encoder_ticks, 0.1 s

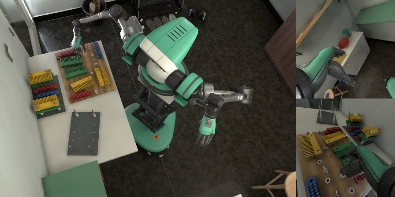R joints 96 123 -122 74 144 -66 -76, 134 -623 101, -5 34 -94, 98 18 1, 18, tips 16 24 124, 15 70 126, 6 44 74, -10 41 66, -21 39 60. L joints 92 129 -34 139 109 -98 44, 197 401 482, 1 0 -100, -87 -50 -1, 96, tips 15 12 123, 21 -106 124, 4 -106 125, -13 -107 122, -28 -104 102. Torso joints 333. Base. Camera 727 388 1766, -35 -22 -91, -65 75 7
3136,3452,661,2888,3683,1293,1183,18,16,24,124,15,70,126,6,44,74,-10,41,66,-21,39,60,3100,3521,1664,3634,3286,938,2551,96,15,12,123,21,-106,124,4,-106,125,-13,-107,122,-28,-104,102,333,0,0,2048

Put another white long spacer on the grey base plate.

3216,3463,624,2813,3641,1253,1167,17,16,24,124,15,70,126,6,44,74,-10,41,66,-21,39,60,3101,3522,1659,3637,3284,941,2551,96,15,12,123,21,-106,124,4,-106,125,-13,-107,122,-28,-104,102,334,0,0,2048
